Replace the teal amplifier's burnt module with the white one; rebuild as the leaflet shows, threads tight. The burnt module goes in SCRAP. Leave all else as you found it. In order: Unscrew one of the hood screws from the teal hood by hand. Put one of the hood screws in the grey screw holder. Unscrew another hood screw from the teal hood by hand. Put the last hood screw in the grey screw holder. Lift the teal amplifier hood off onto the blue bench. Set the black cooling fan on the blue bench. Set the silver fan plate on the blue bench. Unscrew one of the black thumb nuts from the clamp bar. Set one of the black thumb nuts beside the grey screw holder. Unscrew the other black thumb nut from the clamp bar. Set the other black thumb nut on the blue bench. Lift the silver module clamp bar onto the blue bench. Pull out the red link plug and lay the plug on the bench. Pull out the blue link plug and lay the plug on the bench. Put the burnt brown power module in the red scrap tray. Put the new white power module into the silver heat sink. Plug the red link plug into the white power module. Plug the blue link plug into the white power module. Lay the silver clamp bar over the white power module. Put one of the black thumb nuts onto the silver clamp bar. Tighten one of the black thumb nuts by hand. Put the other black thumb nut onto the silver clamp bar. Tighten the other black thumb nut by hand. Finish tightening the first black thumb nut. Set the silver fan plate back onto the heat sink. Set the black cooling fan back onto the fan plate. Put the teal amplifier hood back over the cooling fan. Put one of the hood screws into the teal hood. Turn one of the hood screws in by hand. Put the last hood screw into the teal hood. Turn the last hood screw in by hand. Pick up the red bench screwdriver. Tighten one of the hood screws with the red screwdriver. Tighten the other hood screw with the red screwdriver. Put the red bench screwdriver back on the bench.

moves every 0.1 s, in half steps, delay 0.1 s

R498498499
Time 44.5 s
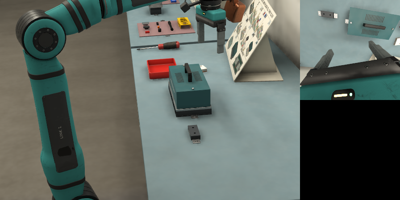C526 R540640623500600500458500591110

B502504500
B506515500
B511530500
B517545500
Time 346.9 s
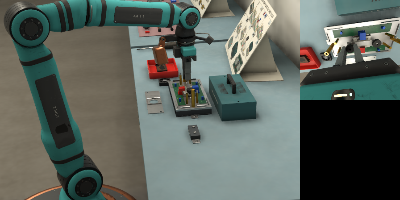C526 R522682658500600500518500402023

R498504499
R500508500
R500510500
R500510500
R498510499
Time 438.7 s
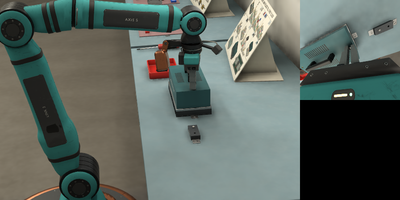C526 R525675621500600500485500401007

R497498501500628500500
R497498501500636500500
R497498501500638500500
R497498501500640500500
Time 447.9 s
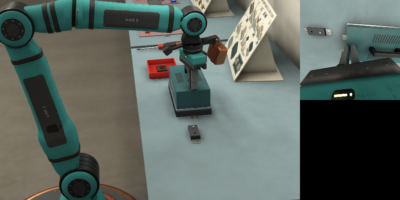C526 R525675621500600500474500597008

R496498500497636501500
R496498500499638502500
R496498500500638500500
R496498500500638500500
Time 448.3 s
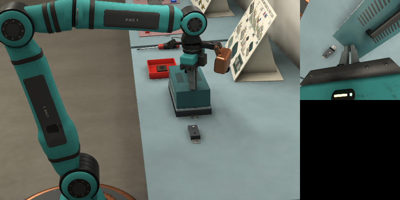C526 R525675621500600500553500585008

R496498500498638499500
R496498500499638502500
R496498500499638502500
R497498501499638502500
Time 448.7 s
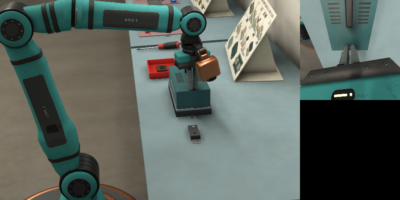C526 R525675621500600500598500518008

R497498501499636502500
R497498501500636500500
R497498501500636500500
R497498501500636500500
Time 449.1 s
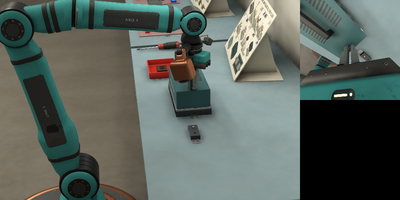C526 R525675621500600500581500441008

R497498501500606500500
R497498501502560501500
hold
R497498501502504501500
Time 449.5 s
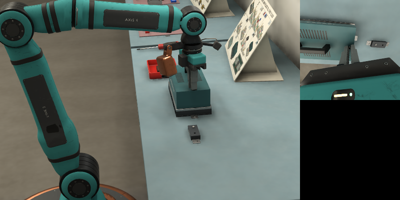C526 R525675621500600500536500407008

hold
R497498501500500500500
R497498501500500500510
hold
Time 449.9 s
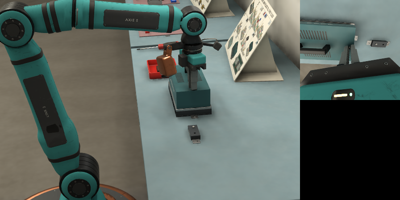C526 R525675621499600500535500406008

R498498499500498500500
R498498499500466500500
R498498499500422500500
R498498499500384500500
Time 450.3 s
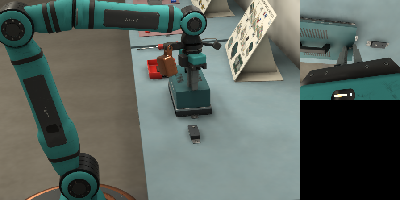C526 R525675621499600500544500410018

R498498499500366500500
R498498499502362501500
R498498499502362501500
R498498499502362501500
